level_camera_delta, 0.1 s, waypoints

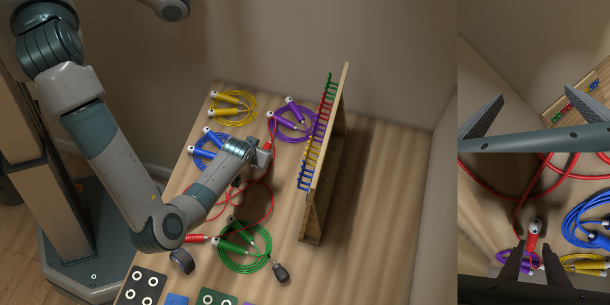R 89 1385 941, 30 77 56, -88 0 47, 36. L 49 785 1098, 83 29 -48, -56 41 -72, 128. Camera 1426, 0 83 56, 100 1 0

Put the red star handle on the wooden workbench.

R485417505488490495500 L500500500500500500500
